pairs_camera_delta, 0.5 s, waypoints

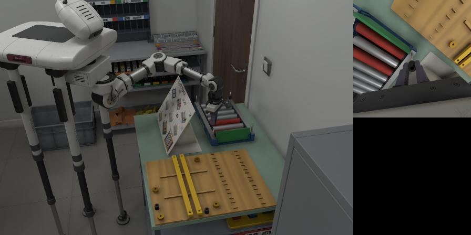R 199 22 1834, 2 84 54, -49 48 -73, 18. Base. Camera 1169, -2 -84 -54

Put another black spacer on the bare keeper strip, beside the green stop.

position x=+1 y=+25 z=+16 grip=-8 | base forward=+0 left=+0 turn_left=+0.0
